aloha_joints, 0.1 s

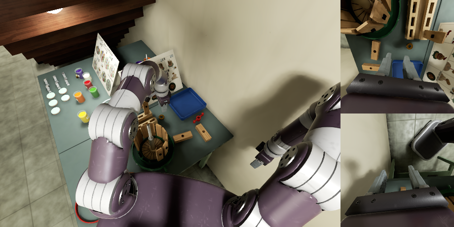R joints 29 35 27 111 1 8 -81, 339 -342 216, 0 0 -100, -78 63 0, 60. L joints -3 50 29 59 0 43 -52, 549 160 223, -2 0 -100, 82 58 -2, 34. Torso joints 885. Base. Camera 14 13 970, 55 11 -83, 19 -98 0
[-0.057, 0.877, 0.506, 1.026, 0.002, 0.751, -0.902, 0.36, 0.505, 0.609, 0.466, 1.937, 0.009, 0.132, -1.407, 0.63, 0.885, 0.000, 0.000, 0.000]

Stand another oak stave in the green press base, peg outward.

[-0.032, 0.973, 0.452, 0.930, -0.005, 0.788, -0.931, 0.36, 0.507, 0.608, 0.466, 1.938, 0.010, 0.131, -1.410, 0.63, 0.885, 0.000, 0.000, 0.000]
